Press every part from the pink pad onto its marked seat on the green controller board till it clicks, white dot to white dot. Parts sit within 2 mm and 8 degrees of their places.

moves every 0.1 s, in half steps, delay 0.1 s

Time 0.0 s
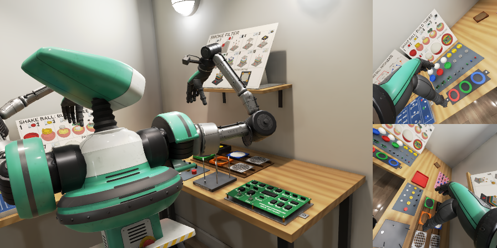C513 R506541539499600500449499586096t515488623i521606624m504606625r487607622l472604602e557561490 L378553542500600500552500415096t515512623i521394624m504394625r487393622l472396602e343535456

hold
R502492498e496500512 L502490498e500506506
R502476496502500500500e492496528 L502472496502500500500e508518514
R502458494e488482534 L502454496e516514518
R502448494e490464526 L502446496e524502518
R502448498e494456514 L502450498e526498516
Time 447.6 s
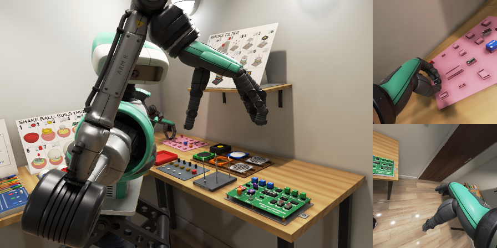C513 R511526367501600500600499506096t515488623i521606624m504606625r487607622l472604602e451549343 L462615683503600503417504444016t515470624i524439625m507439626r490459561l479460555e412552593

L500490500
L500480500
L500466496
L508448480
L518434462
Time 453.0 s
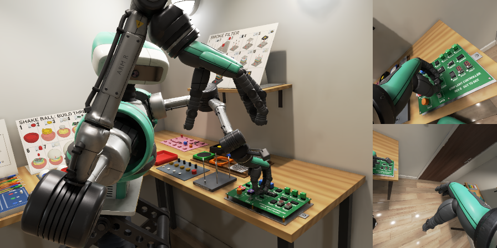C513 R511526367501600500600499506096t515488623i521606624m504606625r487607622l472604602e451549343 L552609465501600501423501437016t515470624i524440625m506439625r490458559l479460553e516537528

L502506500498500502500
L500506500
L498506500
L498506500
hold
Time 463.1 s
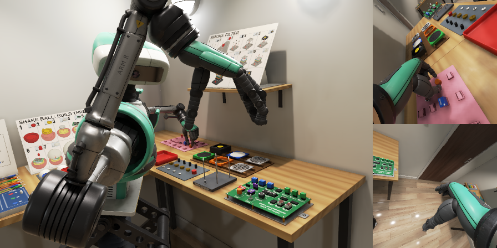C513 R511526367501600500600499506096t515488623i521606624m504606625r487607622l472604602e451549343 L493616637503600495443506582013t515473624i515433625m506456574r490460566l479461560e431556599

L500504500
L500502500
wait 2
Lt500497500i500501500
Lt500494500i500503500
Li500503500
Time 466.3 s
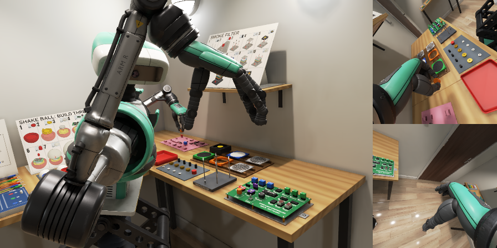C513 R511526367501600500600499506096t515488623i521606624m504606625r487607622l472604602e451549343 L484584604504600496436505577004t515466624i516438625m507456567r490458559l479459554e405567586

L560498388496496500500e508502504
L570496392e522490518
L574498392498498500500e534484528
L576498392498498500500
L576496392
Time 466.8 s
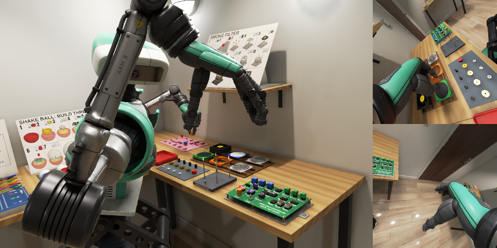C513 R511526367501600500600499506096t515488623i521606624m504606625r487607622l472604602e451549343 L500583574503600496433505574004t515466624i516438625m507456567r490458559l479459554e408566588

L578498392
L584498396
L588500400
L592500402498502498500
L594500400
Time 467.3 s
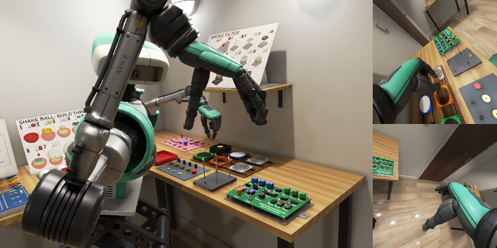C513 R511526367501600500600499506096t515488623i521606624m504606625r487607622l472604602e451549343 L524582543503600496433505574004t515466624i516438625m507456567r490458559l479459554e438548600

L590502398
Re500500498 L584502394498502498500e630436479
L574502388e624434465
L560504384
L531510378498500498500
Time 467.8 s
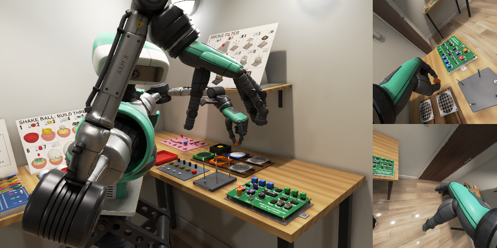C513 R512526367501600500600499506096t515488623i521606624m504606625r487607622l472604602e450549343 L546582514503600496435505576004t515466624i516438625m507456567r490458559l479459554e473531593

L507518376498502498500e586466444
L491534380e578468440
L484550386
L482560388
L482564394
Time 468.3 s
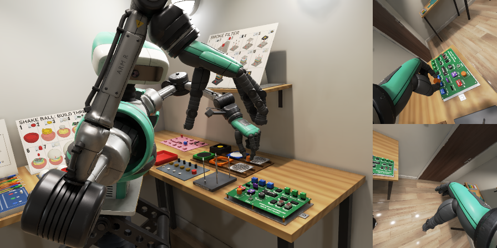C513 R511526367501600500600499506096t515488623i521606624m504606625r487607622l472604602e450549343 L546590482504600495436506576004t515466624i516438625m507456567r490458559l479459554e494525575

L484562408498502498500
L488556426
L492544458t501495499m500500499e530518462
L496532486
L500518498
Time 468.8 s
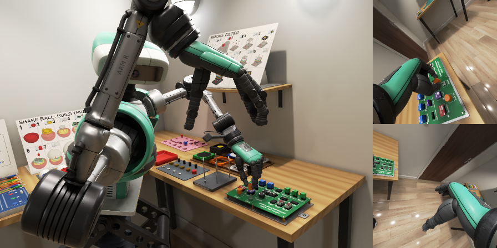C513 R512526367501600500600499506096t515488623i521606624m504606625r487607622l472604602e450549343 L543604463504600495436507577004t515466624i516438625m507456566r490458559l479459554e505530563

hold
hold
hold
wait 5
L498502502
L496506502500500498500
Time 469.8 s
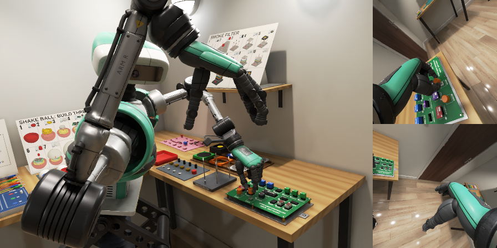C513 R511526367501600500600499506096t515488623i521606624m504606625r487607622l472604602e450549343 L543606463505600495436507577004t515466624i516438625m507456566r490458559l479459554e505530563

L498508502
L500508502
L500506500
L500506500
L500506500
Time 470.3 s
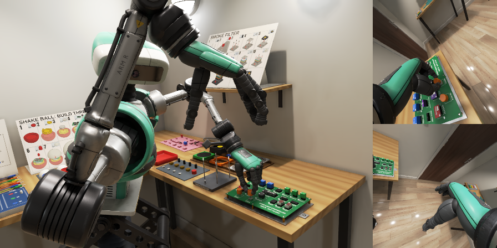C513 R511526367501600500600499506096t515488623i521606624m504606625r487607622l472604602e450549343 L542608464505600495436507577004t515466624i516438625m507456566r490458559l479459554e506532563

L500506500
L500506500
L500506500
L498506500
L498506500
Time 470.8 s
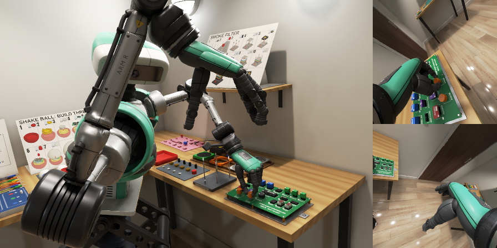C513 R511526367501600500600499506096t515488623i521606624m504606625r487607622l472604602e450549343 L542610464505600495436508577004t515466624i516438625m507456566r490458559l479459554e506533563

hold
L500502502
hold
L500502500
hold
hold
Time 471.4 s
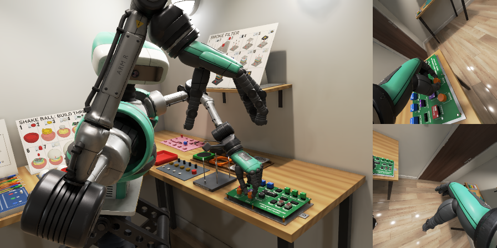C513 R511526367501600500600499506096t515488623i521606624m504606625r487607622l472604602e450549343 L542610464505600495436508577004t515466624i516438625m507456566r490458559l479459554e506534563

L500504500t502489497i502513496m500500501
L500506502t503479492i504522491
L500508502t503471487i505529486m500500499r500499499l500500499
L498510502m500500497r499499498l500500498
L498512502l500499498
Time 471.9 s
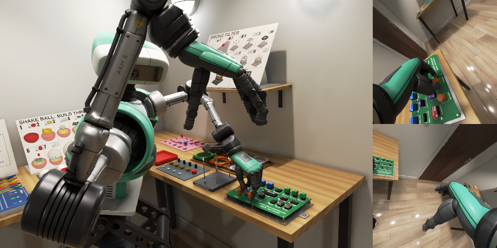C513 R511526367501600500600499506096t515488623i521606624m504606625r487607622l472604602e450549343 L542611464506600494437508577001t515463623i517440625m507456565r490458558l478459553e506534563

L500514504t504474489m500499498r500499498
L502518504
L502518504
L504514506500498500500
hold
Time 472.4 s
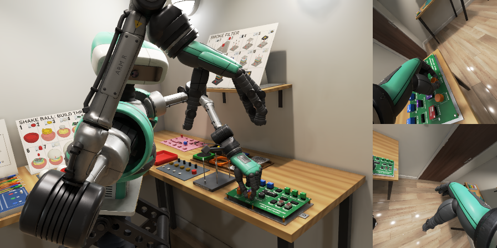C513 R511526367501600500600499506096t515488623i521606624m504606625r487607622l472604602e450549343 L541612463506600494437508577000t516462623i517441624m507455563r490457556l478458551e506535563

hold
L506504504t502481492i502520491
L506500504t501493498i501507498
L506500504t500501500i501500500
Lt499501500i501499500
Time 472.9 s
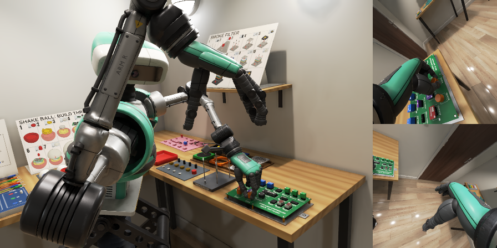C513 R511526367501600500600499506096t515488623i521606624m504606625r487607622l472604602e450549343 L542612463506600494436508577001t517463623i516440624m507455563r490457556l478458551e506536563

Lt499501500i501499500
Lt499502500i501498500
Li500498500
Lt499502500
Lt499501499
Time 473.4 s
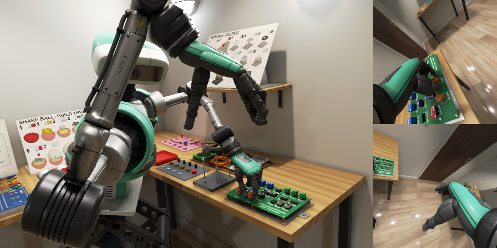C513 R511526367501600500600499506096t515488623i521606624m504606625r487607622l472604602e451549343 L542612464506600494436508576005t517466624i517436625m507455563r490457556l478458551e506536563

hold
L500498500
hold
Lt499504501m500501504r500501502l500501501
Li499501500
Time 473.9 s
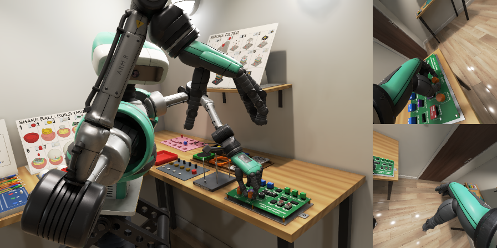C513 R511526367501600500600499506096t515488623i521606624m504606625r487607622l472604602e450549343 L542612464506600494436508576007t516468623i517436624m507455564r490457557l478458552e506535563

Li499500500m500501505l500500503
L500498500t500502501i499499501m500501505r500503504l501501505
L500490500i499498501m500500502r500502507l500501503
L500480500t499502500m499500502
L500472500m499500502l500500502e496476500
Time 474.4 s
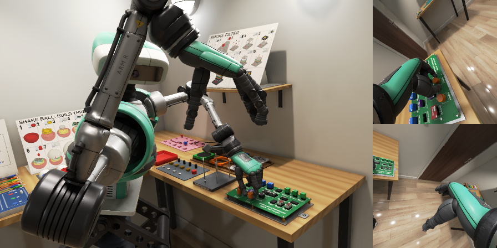C513 R511526367501600500600499506096t515488623i521606624m504606625r487607622l472604602e450549343 L542610464506600494436508576011t515472624i515434626m507456570r490460564l478460556e506534563

L500470500t500501500m500501503r500500502
L498480500m500500502
Lm500500502
Lm500499502l501501502
hold
Lt500497500i500503500
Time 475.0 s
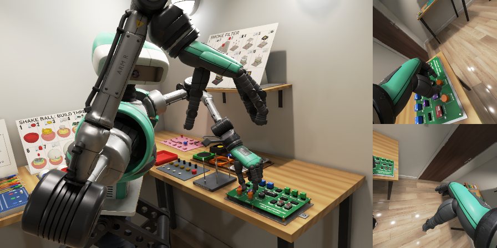C513 R511526367501600500600499506096t515488623i521606624m504606625r487607622l472604602e451549343 L542606464506600494436508576012t515473624i515434626m506457574r490460566l479461560e505531563

L502500500504500504500t500495500i500505500
L502498498508500506500i500506500
L502498498508500508500t500496500i501506500
L502500498506500508500t500496500i501506500
Lt500496500
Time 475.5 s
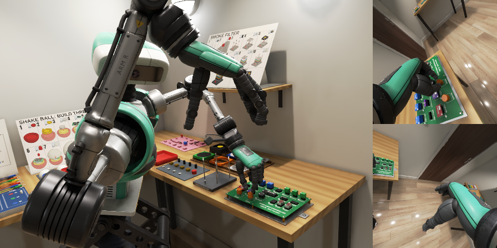C513 R511526367501600500600499506096t515488623i521606624m504606625r487607622l472604602e451549343 L543606463500600499436501577002t515467624i516442626m506456575r490460566l479461560e506528560

Lt500496500i500502500
Lt500497499i500504499m500500499l500500499
Lt500493498i501508497m500500497r500499498l500500498
L500500500t500499500i500499500m499500500r500499500l500501500
Lm500500501l500500501
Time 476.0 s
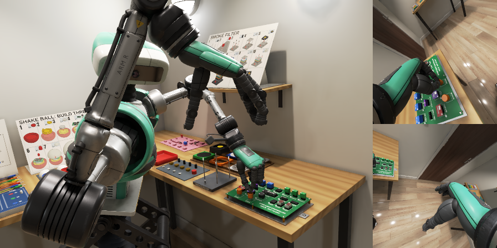C513 R511526367501600500600499506096t515488623i521606624m504606625r487607622l472604602e451549343 L543606463500600500436500577000t515461624i517448625m506456573r490460565l479461559e507528560

L500502500r500500501
L500506500
L500512500
L498516502
L498514502
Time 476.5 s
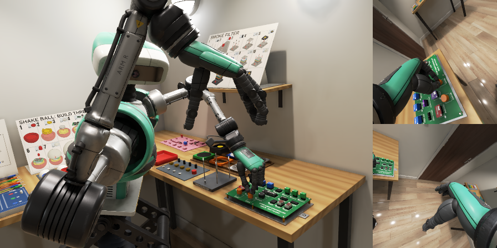C513 R511526367501600500600499506096t515488623i521606624m504606625r487607622l472604602e451549343 L543607463500600500436500577000t515462624i516445625m506456574r490459566l479461560e507529560

L498518504
L498520504502500502500
L498522506t499501500e504504492
hold
L498522506t499501501
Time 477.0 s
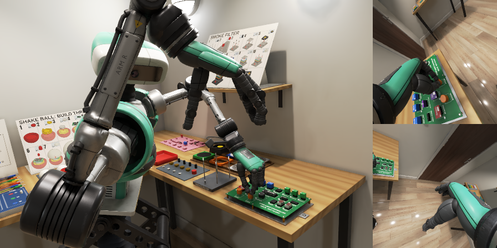C513 R511526367501600500600499506096t515488623i521606624m504606625r487607622l472604602e450549343 L543608463501600499436501577000t515462624i516445625m506456574r490459566l479461560e507529559

hold
Lt500498500i500502500
L498520506t500496499i500504499m500500499r500500499l500500499
L498506504t500499499i500502499
L500492502t500503500i500498500m499500500
L500478502t500506500i500495500m500500501r500500501
L502466510i499495500l500500501
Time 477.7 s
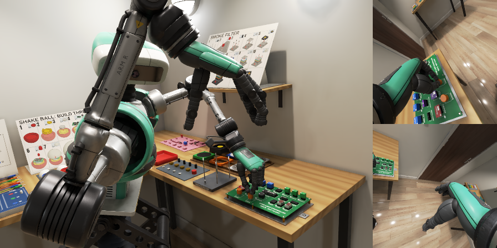C513 R512526367500600500600500506096t515488623i521606624m504606625r487607622l472604602e451549343 L543607463500600500436500577000t515461624i516445625m506456573r490459565l478461559e507529559

L508468540502498498500e476478532
L518472574502494498500t500503500i499497500e462486554
L528480604500492500500t500505500i499494500e448496574
L531488620500490500500e436502576
L533490624500488498500i500497500
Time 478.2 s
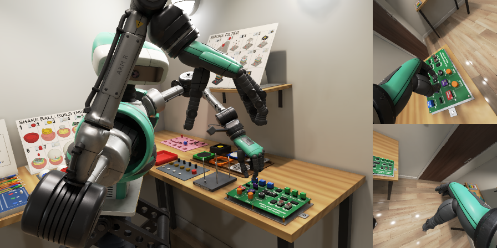C513 R512526367501600500600499506096t515488623i521606624m504606625r487607622l472604602e450549343 L548599481501600500432500574008t515470624i515436625m506456574r490459566l478461560e495526575

L531494624502486500500
L525496624502482500500
Re502500500 L513498624502480500500e426520554
L485500622502480500500e410522554
L459498618502480498500e392536554
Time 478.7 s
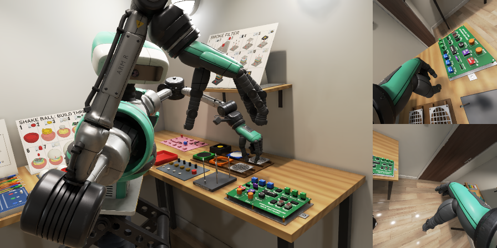C513 R512526367500600500600500506096t515488623i521606624m504606625r487607622l472604602e450549343 L554598516501600501421501562010t515471624i515435625m506456574r490459566l478461560e474532592

L440498610500480498500e376556549
L430500608502478500500
L428500608502478500500
L432498608502476500500
L432500610502474500500
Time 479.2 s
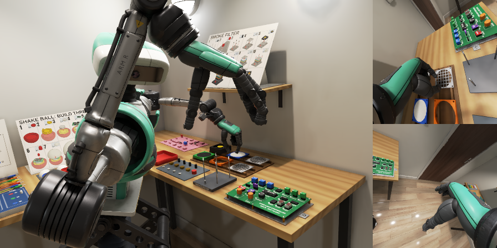C513 R511526367501600500600499506096t515488623i521606624m504606625r487607622l472604602e451549343 L537598547503600501411502545011t515471624i515435625m506456574r490459566l478461560e438550600

L434498612502472500500
L436498614502472500500
L438500614500470500500e410542456
L440500614500468500500e420538454
L440498616502466500500e434528456
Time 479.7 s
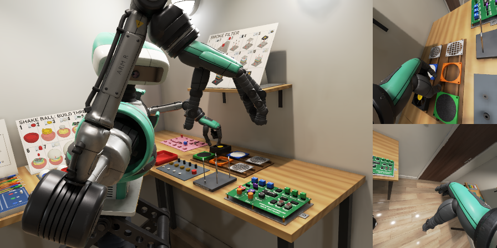C513 R511526367501600500600499506096t515488623i521606624m504606625r487607622l472604602e451549343 L520598577504600501402504519011t515471624i515435625m506456574r490459566l478461560e409563590

L438500616502466502500e444520460
L440500616500464500500e460512466
L441500618500462500500e468508472
L443502618500462500500e478506480
L447508620500462498500e486506486
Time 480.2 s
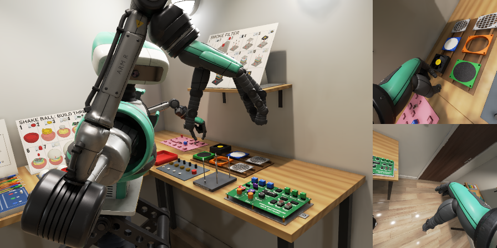C513 R511526367501600500600499506096t515488623i521606624m504606625r487607622l472604602e450549343 L503599609504600502401504486011t515471624i515435625m506456574r490459566l478461560e398567581

L449514620502462498500e494506492
L449520618502462498500e498500498
L452524614500460498500e504504502
L458526600500464498500e508502506
L466528578502472500500e508502506
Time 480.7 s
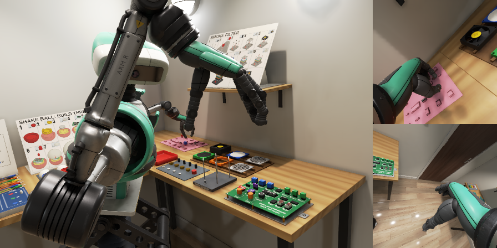C513 R511526367501600500600499506096t515488623i521606624m504606625r487607622l472604602e450549343 L490604640505600502413506452011t515471624i515435625m506456574r490459566l478461560e398569580

L480528544502484500500
L496522516
L502512502
hold
L500500500
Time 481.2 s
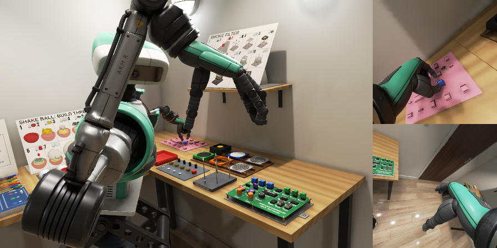C513 R511526367501600500600499506096t515488623i521606624m504606625r487607622l472604602e451549343 L486610649505600503418506443011t515471624i515435625m506456574r490459566l478461560e399569581

hold
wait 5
L500510500500500498500
L500522498
L500522498500498500500
L500514500
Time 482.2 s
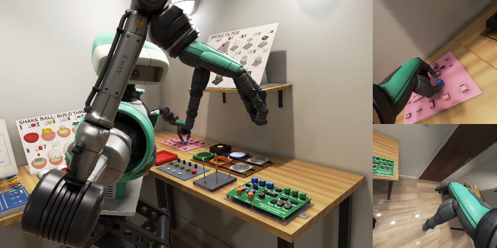C513 R511526367501600500600499506096t515488623i521606624m504606625r487607622l472604602e451549343 L486612648506600504418507444011t515471624i515435625m506456574r490459566l478461560e399570580

L500508500
L500506500
hold
hold
Lt500498500i500502500
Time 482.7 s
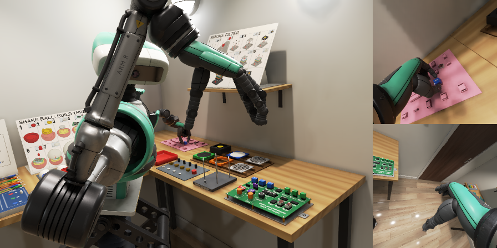C513 R511526367501600500600499506096t515488623i521606624m504606625r487607622l472604602e451549343 L486615648505600504418507443010t515471624i515435625m506456574r490459566l478461560e399570580

Lt500496500i500504500
Li500504500
Lt500497500i500504500
Lt500497500i500504500
Lt500501500i500501500
Lt501496499i501504498m500500499r500500498l501500499
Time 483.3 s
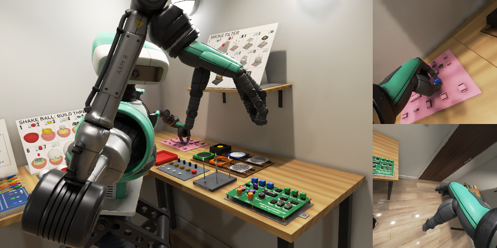C513 R511526367501600500600499506096t515488623i521606624m504606625r487607622l472604602e451549343 L486615648506600504418507443005t515467624i515439626m506456574r490459566l478461560e399570580

Li501505498m500500497r500500497l501500497
Lt501494499i501505499
Lm500500497r500500497l500500497
Lt500495499m500500497r500500497
Lm500500497l500500498
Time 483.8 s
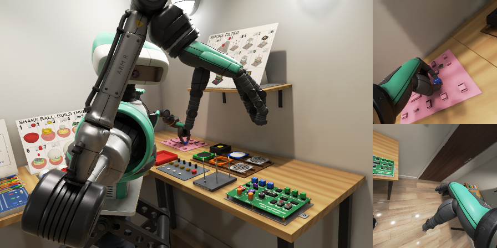C513 R511526367501600500600499506096t515488623i521606624m504606625r487607622l472604602e451549343 L486615648506600504418507443004t515467624i516440625m507456571r490460563l479461557e399570580

Lm500500497r499499498l500499498
hold
L500496500
L500490500
L500480500
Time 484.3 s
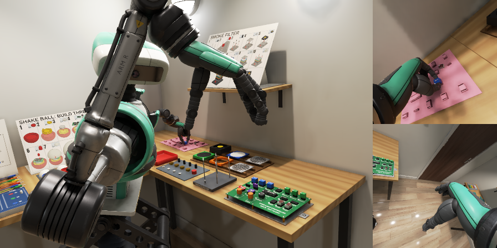C513 R511526367501600500600499506096t515488623i521606624m504606625r487607622l472604602e451549343 L486614648506600504418507443004t515467624i516440626m507456567r490459560l478460554e399570580

L500468496e500500500
L502448478e492498494
L504434456e482492488
L510430428e478492484
L516430404e480492484
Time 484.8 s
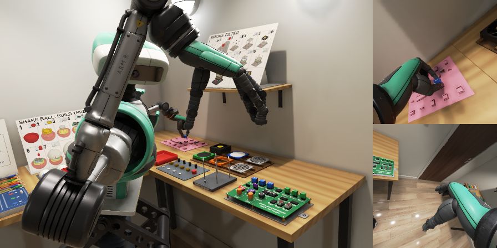C513 R511526367501600500600499506096t515488623i521606624m504606625r487607622l472604602e451549343 L487602642506600504418507443004t515467624i516440626m507456567r490459560l478460554e397569579

L522432396e484492488
L530436396498498500500e496488500
L546448400e514486518
L562462402e528482534
L576480404500498502500e548478550
